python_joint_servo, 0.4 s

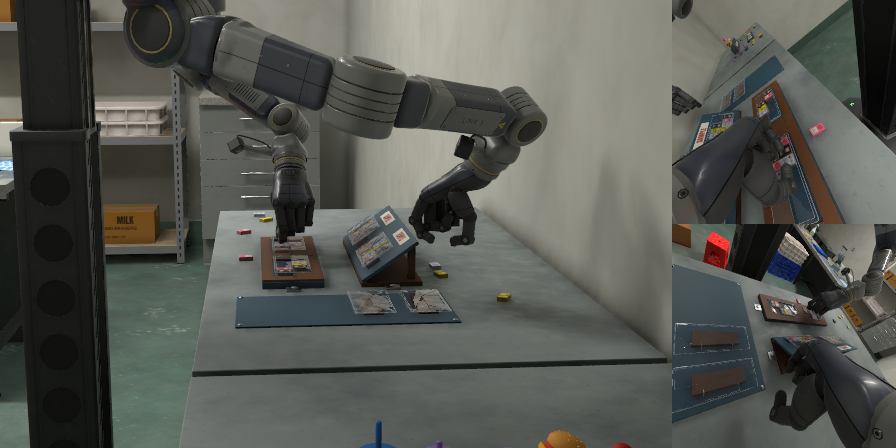R joints 27 74 -90 57 111 -92 -107, 483 -119 78, 0 0 -100, -73 69 0, 17, tips 17 25 106, 17 69 108, 7 44 74, -10 40 66, -21 39 60. L joints 88 75 -130 120 91 -45 -64, 241 179 24, -4 0 -100, -4 100 0, 11, tips 18 -29 106, 17 -65 108, 7 -44 73, -10 -41 63, -22 -40 57. Torso joints 570. Base. Camera 191 -1601 407, 8 98 -19, 100 -8 0
right.servo_j([0.463, 1.287, -1.566, 0.991, 1.945, -1.609, -1.876])
right.gripper.move(0.017)
right.move_thumb(0.017, 0.025, 0.106)
right.move_index(0.017, 0.069, 0.108)
right.move_middle(0.007, 0.044, 0.074)
right.move_ring(-0.010, 0.040, 0.066)
right.move_little(-0.021, 0.039, 0.060)
left.servo_j([1.536, 1.301, -2.276, 2.093, 1.588, -0.777, -1.111])
left.gripper.move(0.011)
left.move_thumb(0.018, -0.029, 0.106)
left.move_index(0.017, -0.065, 0.108)
left.move_middle(0.007, -0.044, 0.073)
left.move_ring(-0.010, -0.041, 0.063)
left.move_little(-0.022, -0.040, 0.057)
torso.move(0.570)
base.move(0.000, 0.000, 0.000)

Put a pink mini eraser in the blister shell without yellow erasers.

right.servo_j([0.412, 1.295, -1.556, 1.019, 1.974, -1.475, -1.657])
right.move_middle(0.007, 0.044, 0.073)
left.servo_j([1.598, 1.384, -2.203, 2.055, 1.806, -0.977, -1.489])
left.gripper.move(0.017)
left.move_thumb(0.017, -0.025, 0.106)
left.move_index(0.017, -0.069, 0.108)
left.move_middle(0.007, -0.044, 0.074)
left.move_ring(-0.010, -0.041, 0.065)
left.move_little(-0.021, -0.040, 0.059)
